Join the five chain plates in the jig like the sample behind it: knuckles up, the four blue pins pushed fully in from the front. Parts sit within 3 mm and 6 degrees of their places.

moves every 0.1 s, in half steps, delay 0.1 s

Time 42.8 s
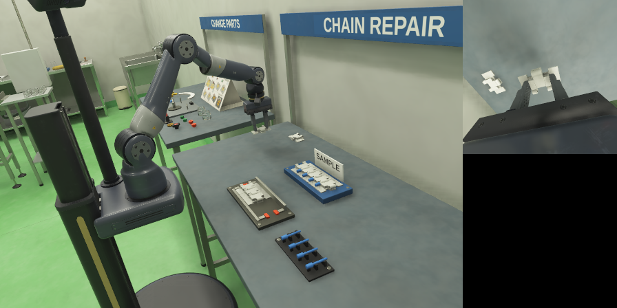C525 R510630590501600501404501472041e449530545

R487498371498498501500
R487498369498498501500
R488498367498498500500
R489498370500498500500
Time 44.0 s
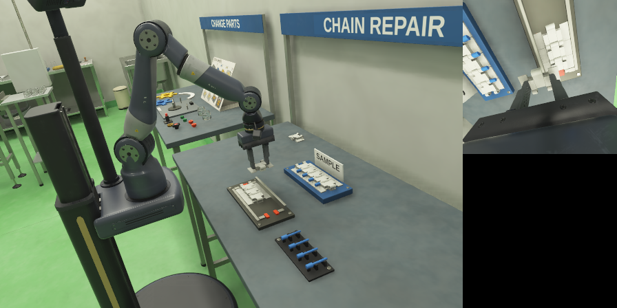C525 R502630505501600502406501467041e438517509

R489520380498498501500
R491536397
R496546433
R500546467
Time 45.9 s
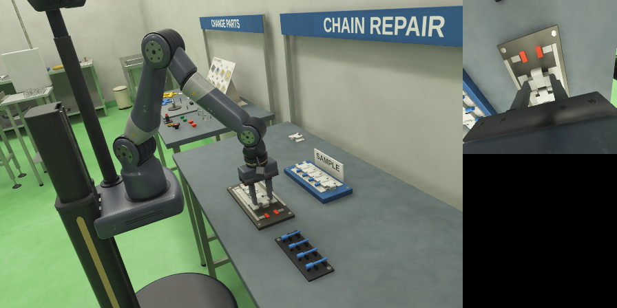C525 R500644473501600501407502464041e447524494

R500514508
R498510510500500498500
R497506512
R497504514
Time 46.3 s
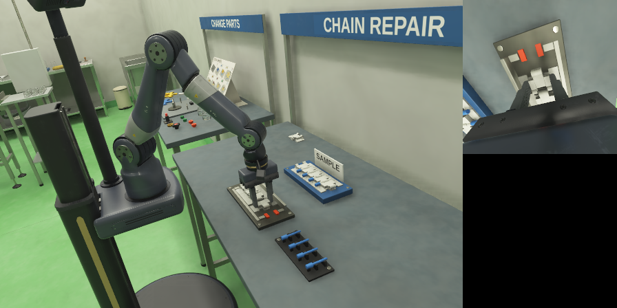C525 R500648474502600500407502464041e449525494

R497504514
R497504512
R497504512
R495504511502498499500
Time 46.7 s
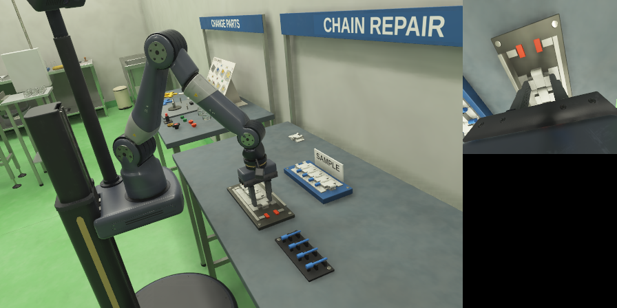C525 R499648476501600500407501464041e449524495

R495502513504496499500
R495502511504500499500
R495502511504506501500
R495502511504502501500
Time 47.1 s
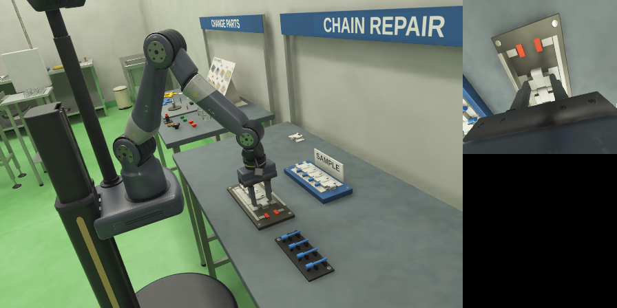C525 R499648476502600500407502464041e448524495

R497502512504494501500
R500502508502496500500
R505500505502502500500
R505500503
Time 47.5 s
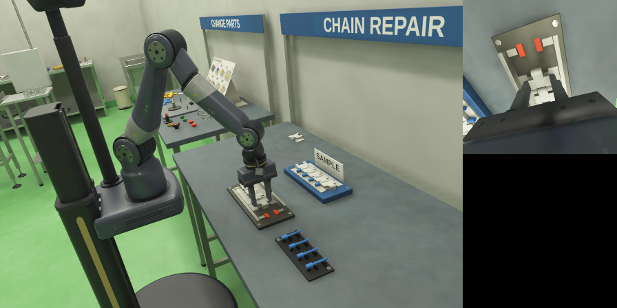C525 R499648476502600499407501463041e448524495

hold
R505500503502500499500
hold
hold
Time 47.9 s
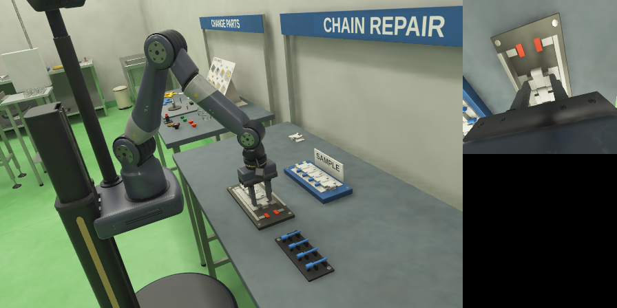C525 R499648476501600500407501464041e449525495

R500502508502504499500
R495502511
R495502511502500499500
R495502511502496499500
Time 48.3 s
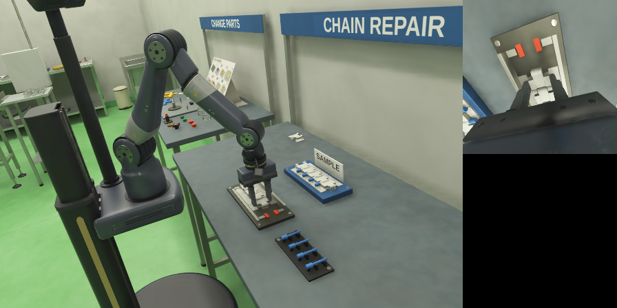C525 R499648476502600500406502465041e448524495

R496502509502500500500
R496502509504504501500
R496502509504500501500
R498502508502496500500
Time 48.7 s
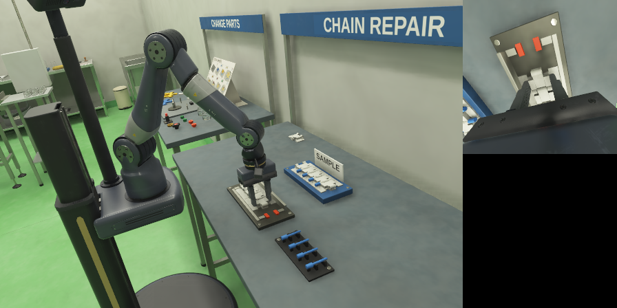C525 R499648476502600500406502465041e448524496

R503502505
R506500501504500501500
hold
hold
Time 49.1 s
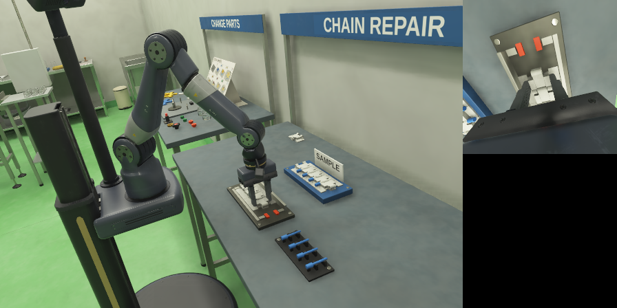C525 R499648476501600500407501464041e449524495

R506500501500500498511
R504500501
hold
R498500500
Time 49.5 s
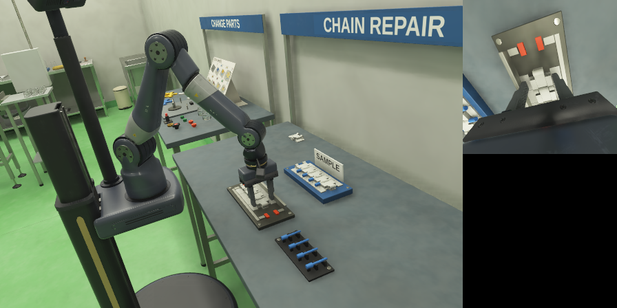C525 R500648477501600501407502464052e449525495

hold
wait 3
R500480500500498500500
R500458502500492500500
R503438513500464500500
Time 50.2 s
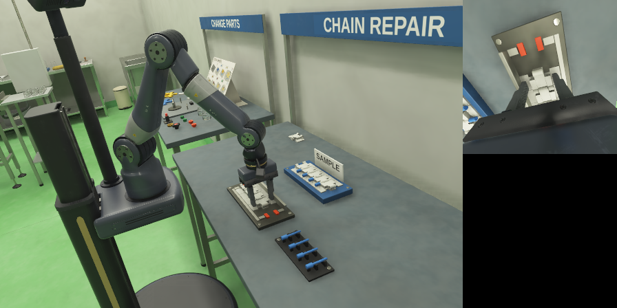C525 R500647476502600501407502463052e448524495

R509432529500432502506
R518444552501416502500
R527458573501410502500
R531478584501410502500
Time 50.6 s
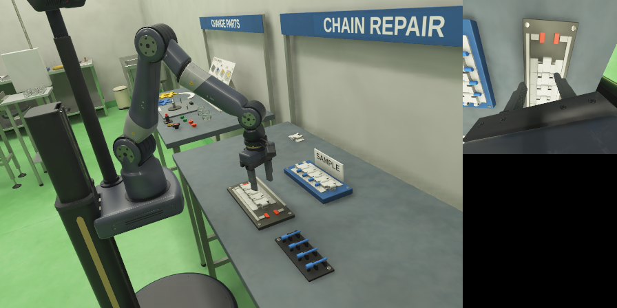C525 R502633483501600502431502428058e442519500

R532492586500410502500
R534498589500408502500
R530500586501412502500
R533500584501412502500
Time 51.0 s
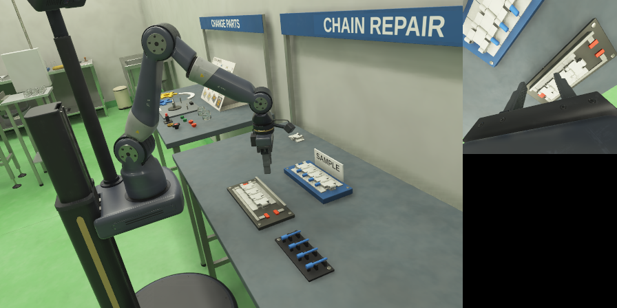C525 R508630499498600501485501401058e445520508

R533498584500410502500
R532498586498408501500
R532500588498410501500
R532500586500410500500
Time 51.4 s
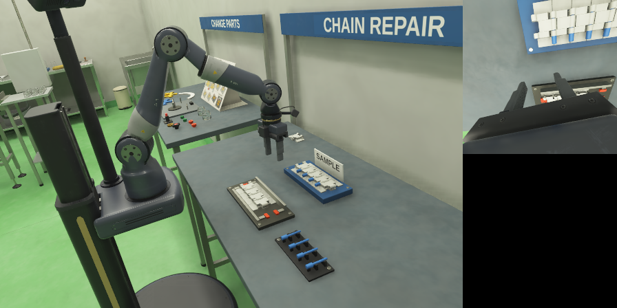C525 R517630520496600498558501418058e450524517

R533500584500410500500
R533498582498412500500
R534498587498410500500
R534500587498410500500
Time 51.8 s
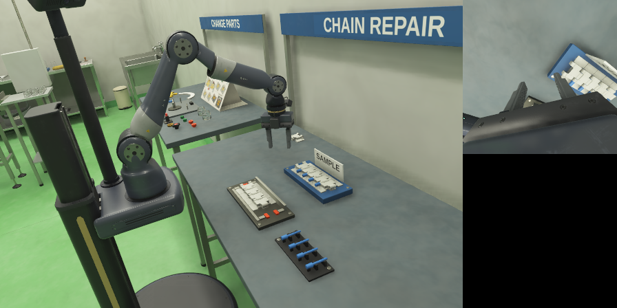C525 R524630539498600495596500473058e455528526

R534500587498408500500
R534500587498410500500
R534498587498410500500
R534498587499410498500
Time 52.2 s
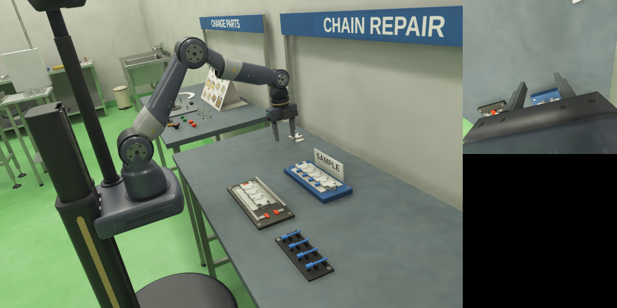C525 R532630558502600493592501540058e460535536

R532498586500408498500
R532498586500410498500
R534500587500410498500
R534502589500408498500
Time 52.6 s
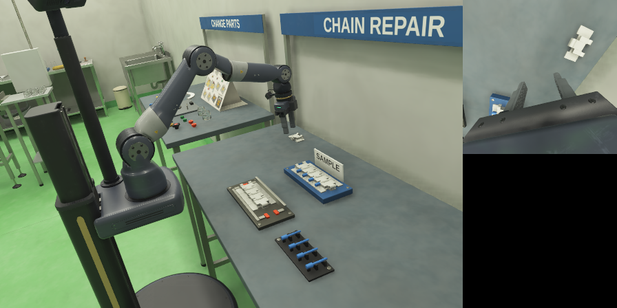C525 R540630577507600496546501589058e464544545

R532508586500412498500
R530522580501426496500
R526536568500446498500
R516542543500472498500
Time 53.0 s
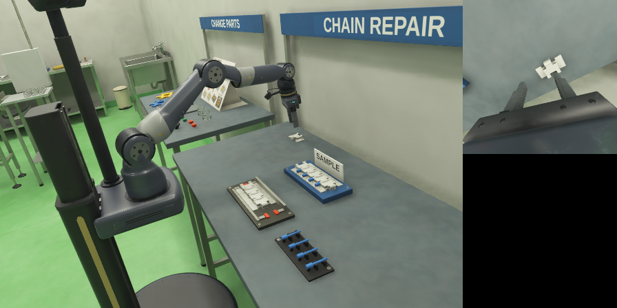C525 R547632594509600501489500599058e470559554

R507542522
R501522504
R500506498
hold
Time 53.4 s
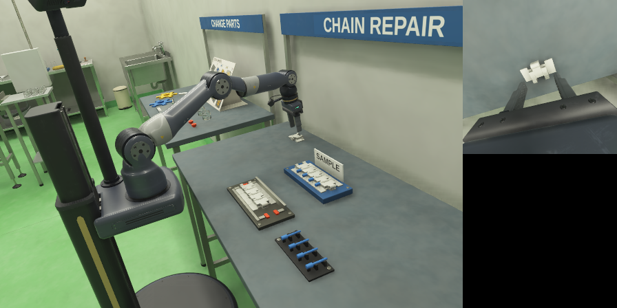C525 R550641603510599502471501596058e473569558

hold
hold
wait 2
R497496495
hold
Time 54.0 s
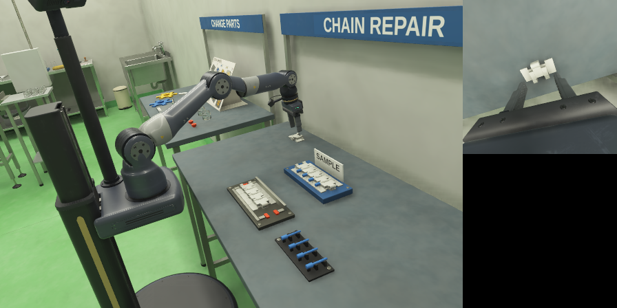C525 R550641603510599503472500596058e473569558

hold
hold
R499520498499500506500
R497540495498500510500
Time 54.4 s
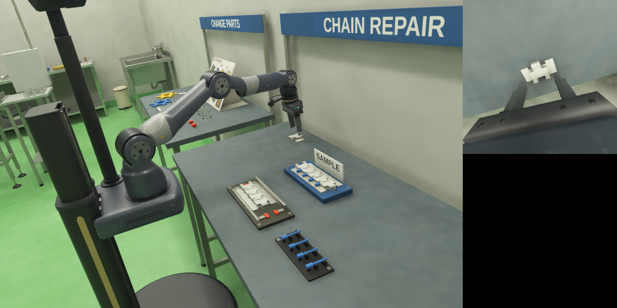C525 R550641603510599503472500596058e473568558

R499546496498500508500
R499530498500500502460
R499516498500500500460
R499504498500500500460
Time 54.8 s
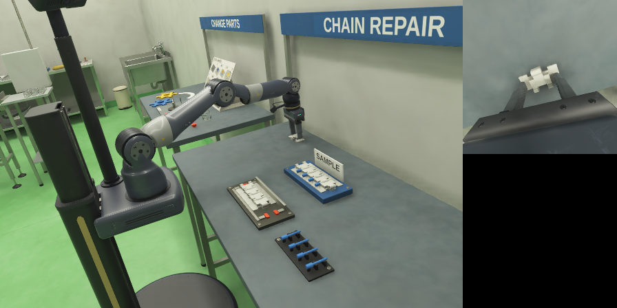C525 R550650602505600501472500596058e475577559

hold
hold
R498498500500500500460
R498498500500500500490
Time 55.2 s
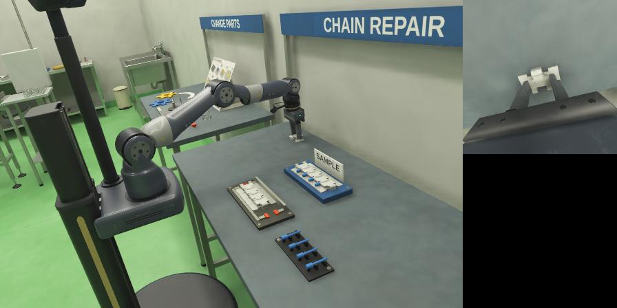C525 R550650602505600501472500596041e475577559

R499498498500500500490
R499498498500500500490
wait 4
R499478498502508500500
R498454493502522500500
R493428480500550498500
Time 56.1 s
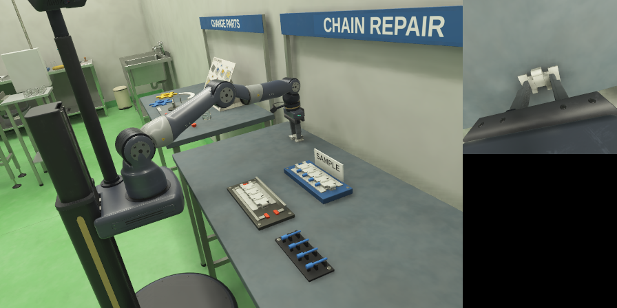C525 R550650602505600501472500596041e475577559

R489416462500576500500
R479426435500590500500
R470450412500596500500
R467474401500594500500
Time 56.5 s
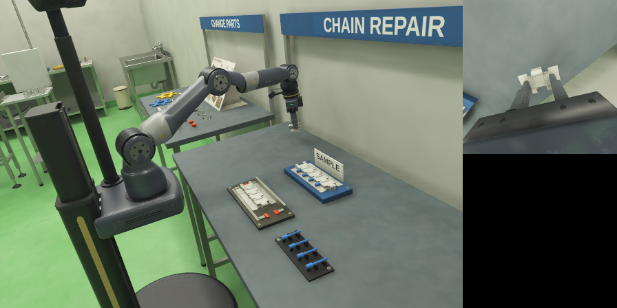C525 R547633594505600499525500597041e472561554

R464490396500594500500
R464498394500596502500
R463498392500598502500
R463498394500596500500
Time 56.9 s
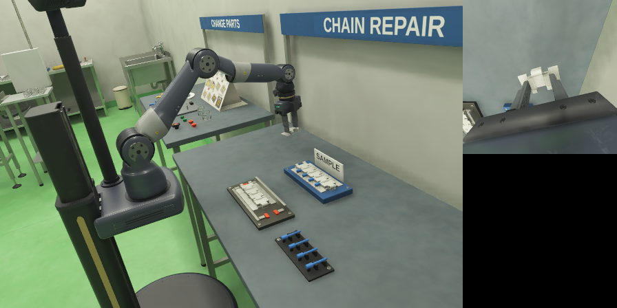C525 R540630573503600496582500557041e465544543

R464498396500594500500
R463498394500596500500
R463498394500596502500
R464498398500594500500
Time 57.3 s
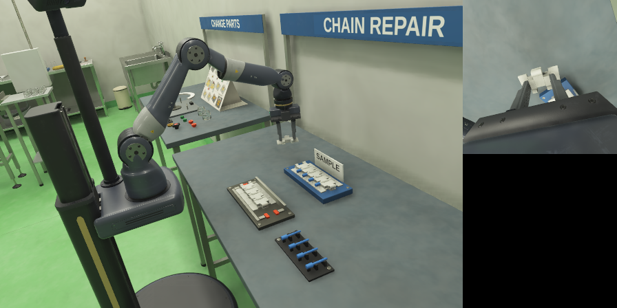C525 R532630550499600495599500487041e460534531

R466498397500594500500
R464498394500596500500
R464498396500596500500
R464498398500596500500
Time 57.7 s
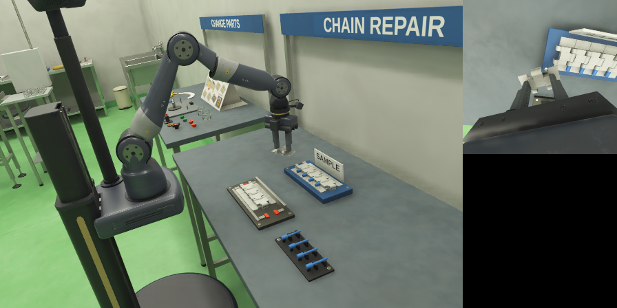C525 R524630527496600497566501425041e455528520

R464498398502594500500
R464498396500594500500
R466498397500596500500
R465500399500596500500
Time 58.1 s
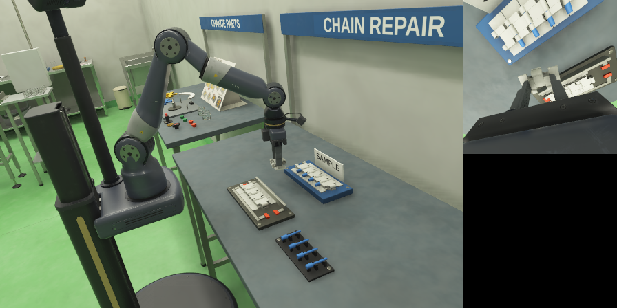C525 R516630505495600501500501400041e450524509

R466500397500596500500
R465500399500594500500
R465504399500592500500
R468518404500580500500
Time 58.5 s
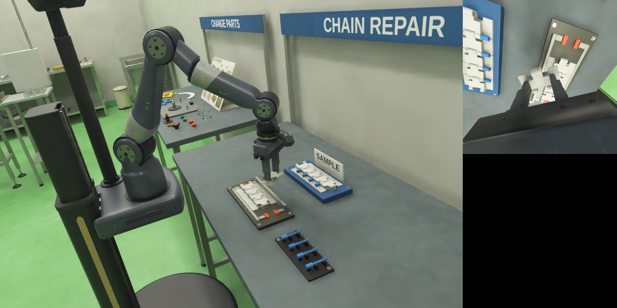C525 R510630485497600505440502420041e446522499

R473532417500562500500
R481544444500536502500
R490544473498512500500
R496528491
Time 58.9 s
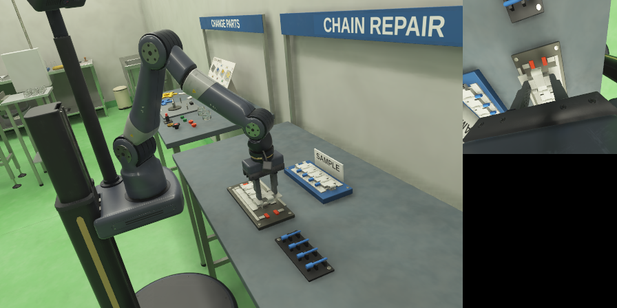C525 R503637465499600506407502464041e446524490

hold
hold
hold
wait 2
R499500504
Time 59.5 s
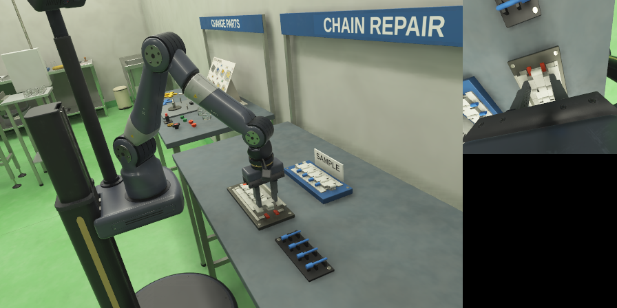C525 R503641464500600505407502465041e448526489

hold
hold
hold
R500508500
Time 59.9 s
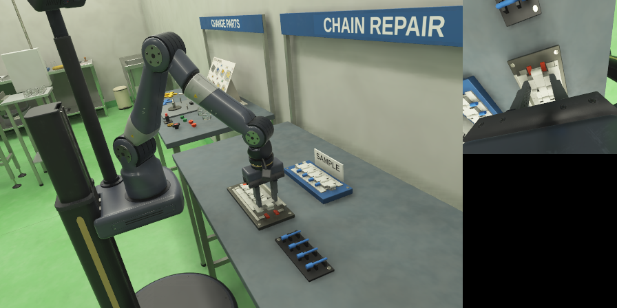C525 R503641464500600505407502464041e448526489

R500518500502498500500
R501520502
R503516505
R500508508
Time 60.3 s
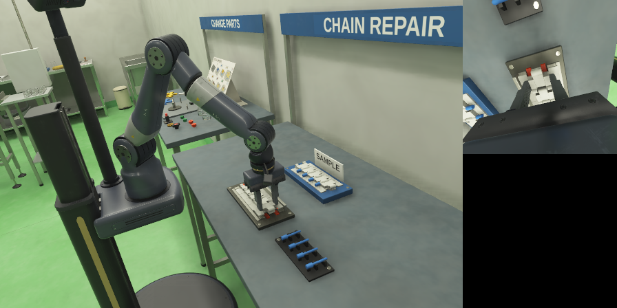C525 R503644465499600506407502464041e450527488

R495504511
R493502511
R494502509
R497506505
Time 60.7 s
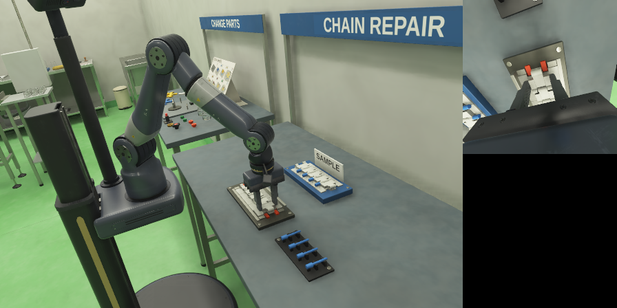C525 R503646467499600506407502464041e450527489

R499510504
R502510500
R501508502500502498500
R499504506
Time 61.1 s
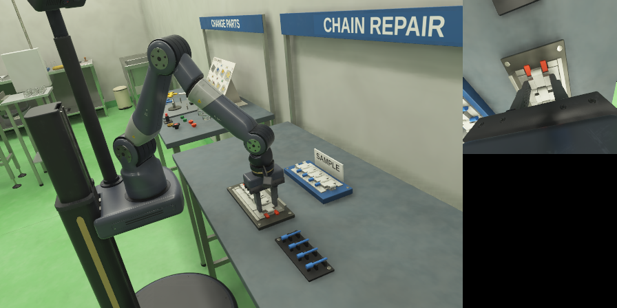C525 R503647467499600506407501464041e451528489

R497504512
R497504512502496500500
R495502513502496500500
R495502511502502500500
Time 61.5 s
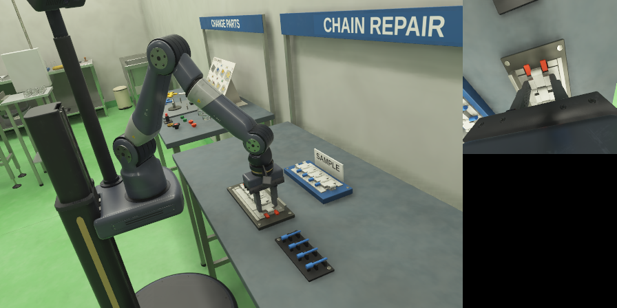C525 R503647467500600506407502463041e451528489

R495502511502506500500
R497502512504502501500
R497502512504494501500
R500502508502496500500
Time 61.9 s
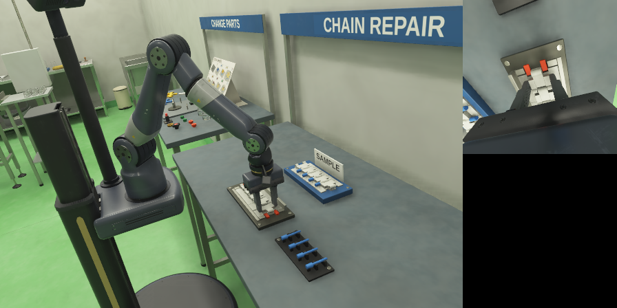C525 R503647467500600505407502464041e451527489

R505502505502502500500
hold
R505502505
hold
hold
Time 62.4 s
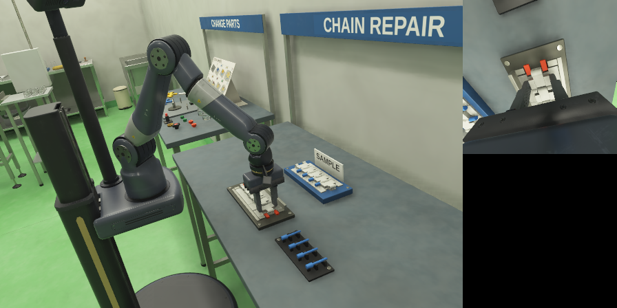C525 R503647467499600506407501464041e451528489

R502500500
R499500496
R497500495
R495500497500500498500
R495500505
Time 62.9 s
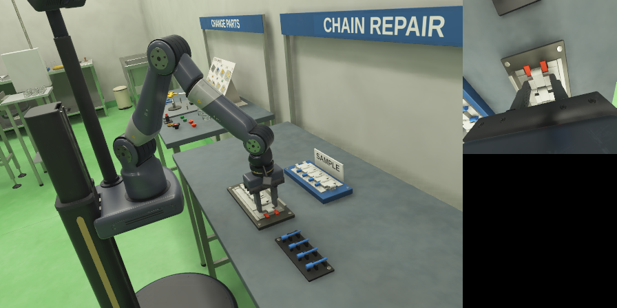C525 R503647467500600506407502464041e451528489

R494500509
R494502509
R496502507
R498504508
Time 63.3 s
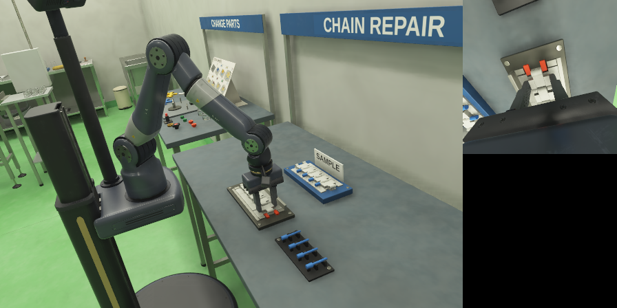C525 R502647467501600506407503464041e450527489

R498504508501500502500
R500504508
hold
R498502510501500502500
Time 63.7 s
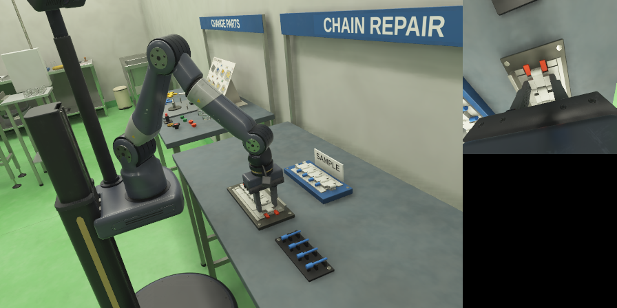C525 R503647467500600506407502464041e451528489

R500502510501500504500
R500500510500500506500
R498500510500500506500
R498502510502500499500
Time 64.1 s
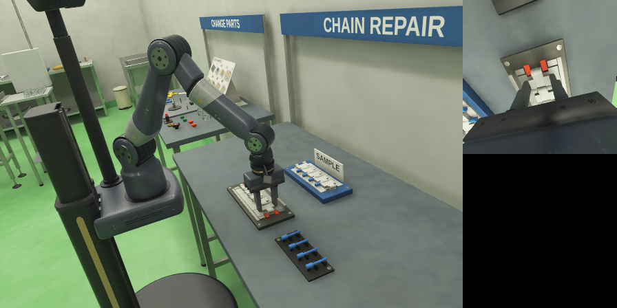C525 R503647467497600505407499464041e452528490

R496504509504500493500
R494504509503502495500
R493504511
R495504511504498501500
